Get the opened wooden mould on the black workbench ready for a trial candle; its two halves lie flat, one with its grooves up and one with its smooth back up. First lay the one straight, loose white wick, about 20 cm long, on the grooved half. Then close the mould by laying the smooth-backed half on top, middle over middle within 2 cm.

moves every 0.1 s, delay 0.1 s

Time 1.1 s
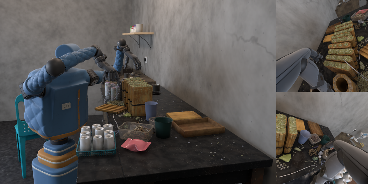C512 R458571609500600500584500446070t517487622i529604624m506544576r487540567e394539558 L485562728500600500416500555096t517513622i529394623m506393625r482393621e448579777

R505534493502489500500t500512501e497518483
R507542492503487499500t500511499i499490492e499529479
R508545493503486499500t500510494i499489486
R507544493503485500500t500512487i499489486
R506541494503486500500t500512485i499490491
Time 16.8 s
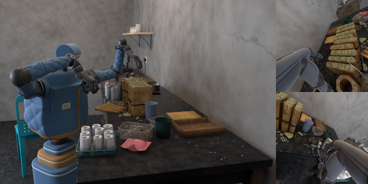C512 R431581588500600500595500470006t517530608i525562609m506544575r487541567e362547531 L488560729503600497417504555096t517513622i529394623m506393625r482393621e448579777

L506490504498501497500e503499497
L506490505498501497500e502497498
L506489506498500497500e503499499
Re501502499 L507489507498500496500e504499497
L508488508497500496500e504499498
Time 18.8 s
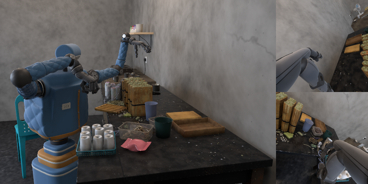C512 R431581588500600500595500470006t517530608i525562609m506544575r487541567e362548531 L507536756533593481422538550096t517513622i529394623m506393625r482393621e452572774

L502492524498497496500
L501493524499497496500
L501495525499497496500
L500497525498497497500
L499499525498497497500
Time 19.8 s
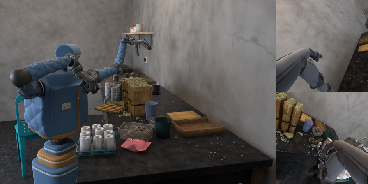C512 R431581588500600500595500470006t517530608i525562609m506544575r487541567e362548531 L509533784546586479422550538096t517513622i529394623m506393625r482393621e450569776

L498507521499497499500e500500500
L497507520498498499500e500501500
L497508519498498500500e500501501
L498509517499498500500e500501500
L498509516499498500500e500502500
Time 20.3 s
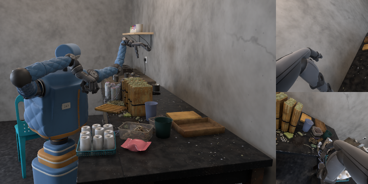C512 R431581588500600500595500470006t517530608i525562609m506544575r487541567e362548531 L509538796548585477421553532096t517513622i529394623m506393625r482393621e449570776

L498509514498498500500e500502500
L498508513e500502500
L498508511499499500500e500501500
L498507510499499500500e500502499
L498507509499499500500e501502500
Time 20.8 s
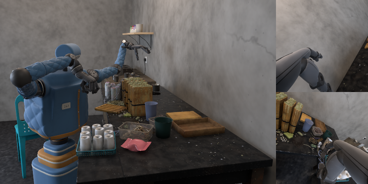C512 R431581588500600500595500470006t517530608i525562609m506544575r487541567e362548531 L509544804549584476421554528096t517513622i529394623m506393625r482393621e449570776

L498506508e501502500
L498505506e501502500
L499504504499500500500e500502500
L498503503e500502500
L498501502e500501500
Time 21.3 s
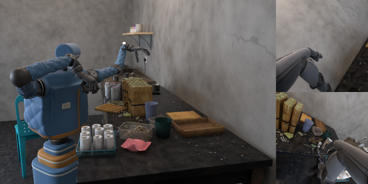C512 R431582588500600500595500470006t517530608i525562609m506544575r487541567e362548531 L509548808549583475421555527096t517513622i529394623m506393625r482393621e449571776

L498499502500499500500e500499499
Le501500499
Le501500500
Le501501500
Le501501500
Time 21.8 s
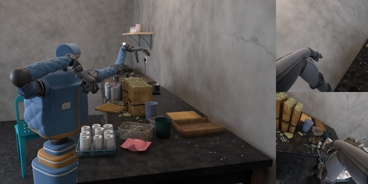C512 R431581588500600500595500470006t517530608i525562609m506544575r487541567e362548531 L509549809549583475420555526096t517513622i529394623m506393625r482393621e449571776

hold
hold
hold
R498496500e504502501 L498495500
R497488501499500500500e507501501 L497489500e498492501
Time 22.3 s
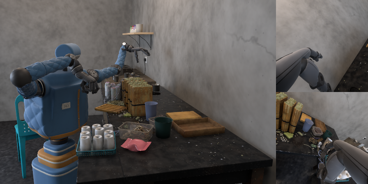C512 R431582588500600500595500470006t517530608i525562609m506544575r487541567e362548531 L509549808549583475420555526096t517513622i529394623m506393625r482393621e449571776

R497480501e507497502 L496481501e497485502
R498475500e504492503 L496475501500500499500e495479503
R498475500e503490504 L497473500e494478504
R498478500e502490503 L499477499e496481503
R499479499e500488503 L499479499e497482502
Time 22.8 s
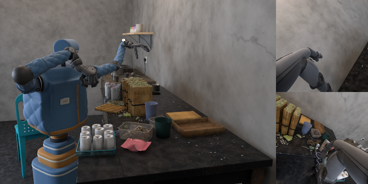C512 R430571588500600499595499470006t517530608i525562609m506544575r487541567e364545532 L508539809549583475421555526096t517513622i529394623m506393625r482393621e446562778

R499480499e499487503 L499480500e498483502
R499480500e500487504 L499478500e498481502
R499479500e500486504 L499478499e498481501
R500480499e500488503 L499479498500500500500e499482501
R500486499e500491502 L500485498e503486498
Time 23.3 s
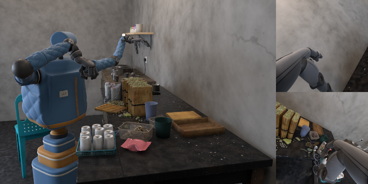C512 R430560588500600499595500470006t517530608i525562609m506544575r487541567e364537534 L508528809549583475421555526096t517513622i529394623m506393625r482393621e444551780

R499494499e500497501 L500492499e505493497
R499499499 L500497499
hold
hold
hold
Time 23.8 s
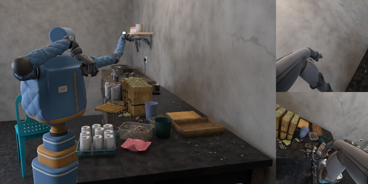C512 R431557588500600499595500470006t517530608i525562609m506544575r487541567e364535535 L509524808549583475420555526096t517513622i529394623m506393625r482393621e446548779

L506500488500500501500
L516503475500501503500
L523506465500502504500
L523507460500502504500
L523508457500502505500
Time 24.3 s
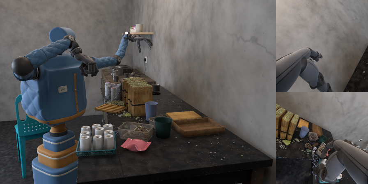C512 R431557588500600499595500470006t517530608i525562609m506544575r487541567e364535535 L516526799545585474419552527096t517513622i529394623m506393625r482393621e450552775

L522507457500502505500
L522506456500502506500
L522505455500502506500
L521504454500502506500
L520503454500502506500
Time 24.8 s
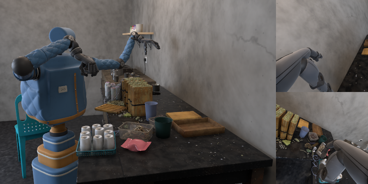C512 R431557588500600499595499470006t517530608i525562609m506544575r487541567e364535535 L529531775534590474414542530096t517513622i529394623m506393625r482393621e458558768

L518504454502501507500
L516505453503501509500e514496482
L515507452504501510500e519493476
L515509452505500510500
L514510452505500509500
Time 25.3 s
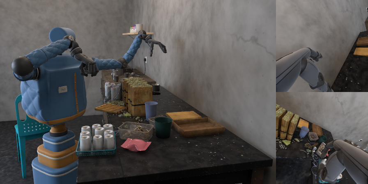C512 R431557588500600499595499470006t517530608i525562609m506544575r487541567e364535535 L540535749518596478409525534096t517513622i529394623m506393625r482393621e465556760

L513511452505500509500
L513512452505499509500
L513513452506499509500
L513514453506499508500
L512515453506499507500
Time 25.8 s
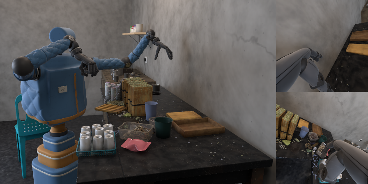C512 R431557588500600499595499470006t517530608i525562609m506544575r487541567e364535535 L548543723499599488406504535096t517513622i529394623m506393625r482393621e475552742

L510516454506498507500
L508516456506498506500
L505517460505499505500
L503517466505499504500
L502514473504498502500
